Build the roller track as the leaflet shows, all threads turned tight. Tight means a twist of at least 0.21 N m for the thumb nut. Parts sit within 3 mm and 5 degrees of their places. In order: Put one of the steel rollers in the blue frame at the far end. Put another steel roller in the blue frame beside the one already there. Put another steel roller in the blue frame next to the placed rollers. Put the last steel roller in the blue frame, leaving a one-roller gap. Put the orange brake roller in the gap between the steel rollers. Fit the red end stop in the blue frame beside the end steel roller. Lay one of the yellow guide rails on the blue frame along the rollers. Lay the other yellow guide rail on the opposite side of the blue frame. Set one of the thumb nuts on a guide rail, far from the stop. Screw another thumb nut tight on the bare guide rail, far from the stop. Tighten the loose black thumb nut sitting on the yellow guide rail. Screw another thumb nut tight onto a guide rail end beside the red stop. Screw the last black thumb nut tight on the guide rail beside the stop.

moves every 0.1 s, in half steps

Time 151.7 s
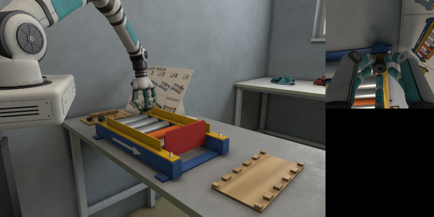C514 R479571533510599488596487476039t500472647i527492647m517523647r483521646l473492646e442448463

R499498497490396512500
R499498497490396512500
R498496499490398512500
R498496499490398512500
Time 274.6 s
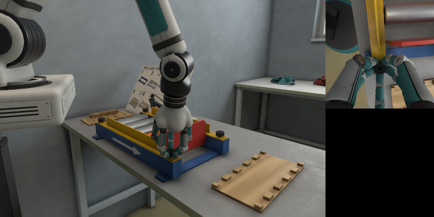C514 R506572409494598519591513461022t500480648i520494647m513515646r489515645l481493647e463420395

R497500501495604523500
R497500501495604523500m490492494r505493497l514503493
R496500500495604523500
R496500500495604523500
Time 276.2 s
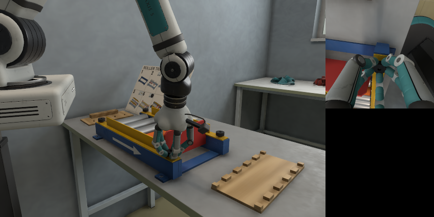C514 R506572409494598519401491514023t500482647i518495645m511516646r487517647l480494648e463420395

hold
Ri487499495m493490494r510489492l518503490
R498498499500500500500
hold
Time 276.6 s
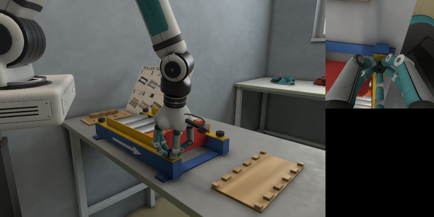C514 R506572409494598518401491515023t500482647i518495645m511516646r487517647l480494648e463419395

hold
hold
R498500499t500510495i489500496m494492495r509490493l516503491
R497500501504498500500t500504498i495499498m497497498r504496497l507501497
Rt500499500i500500501m501500500r500501500l499500500
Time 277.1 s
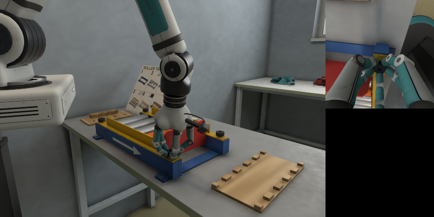C514 R506572409494598519401492514024t500481647i518495645m512516646r487517647l480494647e463419395

R497502501504496500500i500499500
R497502501505472496500t500499500i501499500m500501500r499501500l499500500
R497500501504444490500m500501500l499500500
R497500501505420484500t500498500i501499500m501502500r499502500l498499500
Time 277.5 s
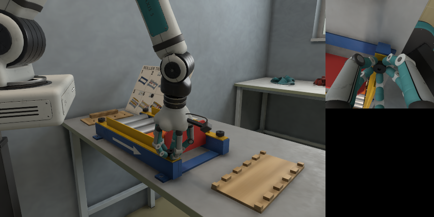C514 R506572409493598519401496486027t500479647i521495646m512518646r486518648l478494648e464420395

R498498499507404481500t500494499i505497500m504505500r497504499l495498499
R498498499508398479500t500492499i507495500m504505500r497504499
R498496499508396479500l497498499
R498498499508396479500t500498500i503498501m501501500r499502500
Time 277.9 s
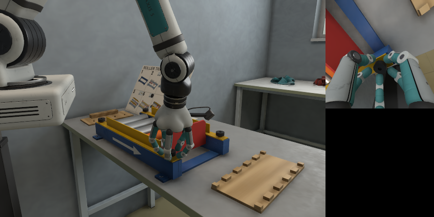C514 R506572410493598520430510429039t500472646i527491646m516522646r484522647l474492647e464420395

R499498497507396478500i500500501
R495500497507396478500
R497498498507396478500t500501500
R498498499508396479500
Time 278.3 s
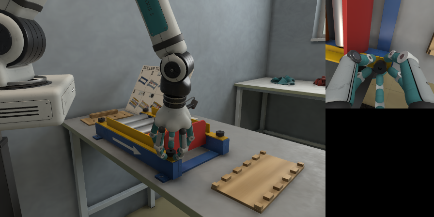C514 R505572409494598520502520402039t500472647i527491647m516522646r484522647l474491646e463420395

R500498500508396479500
R500500500507396478500
R498500499507396478500
R497498498506396480500
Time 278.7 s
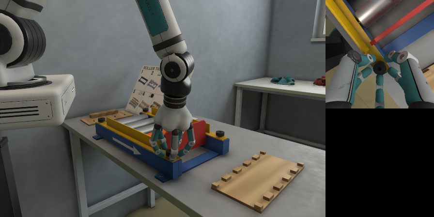C514 R506572410494598520572518433039t500473646i527491647m516522646r484522647l474491646e463420395

R499498497507398481500
R498498499508398479500
R498498499508396479500
R498498499507396478500
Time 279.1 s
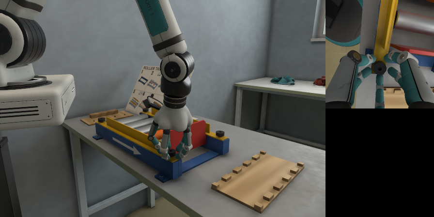C514 R505572409493598520600506503039t500473646i527491647m516522646r484522647l474491646e463420395

R499498497507396478500
R497500498507396478500
R496500500506396480500
R498500499507396478500
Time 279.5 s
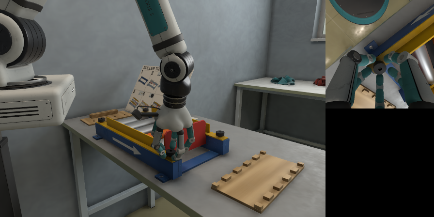C514 R506572409494598519569490571039t500473646i526491647m516522646r484522647l474491646e463420395

R498498499508396479500
R498498499508396479500
R498500499507396478500
R499500497507398478500
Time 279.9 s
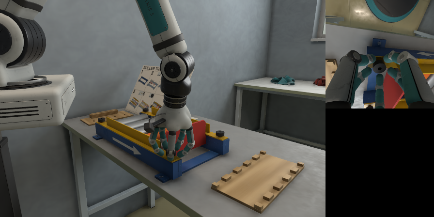C514 R506572409494598520498480598038t500473646i526491647m513522646r484522647l474491646e463420395

R497500498506396480500m503500501
R498500499507396478500
R498500499507408481500
R498500499505426484500
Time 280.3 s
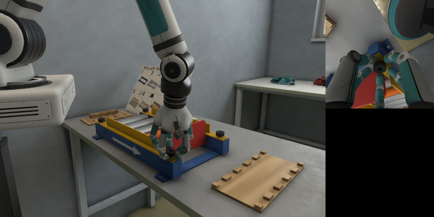C514 R506572409493598520431481569039t500473646i526491647m516522647r484522647l474491646e464420394

R498498499502452489500
hold
hold
Ri499500500m499499500r500499500
Rt500504500i496502500m497497500r503497500l504501500
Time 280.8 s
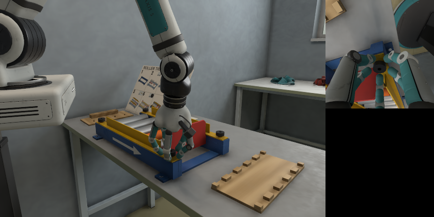C514 R506572409494598519417484553039t500473646i526491647m516522647r484522647l474491646e464420395

Rt500505500i495502500m497496500r503496500
R498500499502504501500t500505500i495502500m497496500r503496500l505502500
R498500499498528506500t500505500i495502500m497495500r503496500l505502500
R498498499495556511500t500505500i495502500m497495500r503496500l505502500
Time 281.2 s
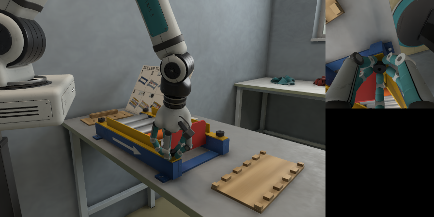C514 R506572409493598520422483560028t500478647i521493647m513517647r487518647l478493647e464420395

R498498499495580516500t500505500i500500499m497495500r503496500l505502500
R498498499495594518500t500501499i497501499m498498499r501499499l502500499
R497500498494602520500t500505497i492503496m494494496r503495497l506501497
R497500498493604522500t500508495i487504494m491490492r506490494l511502494
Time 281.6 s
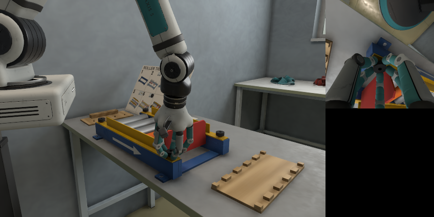C514 R506572409494598520487480597025t500479647i520494647m513516648r488517647l480495647e464420395

R498500499493604522500t500511494i485505492m489487490r508488492l515503492
R498498499493602522500t500510495l514503493
R497498498494584517500
R497498498497556512500r507490494l513502494
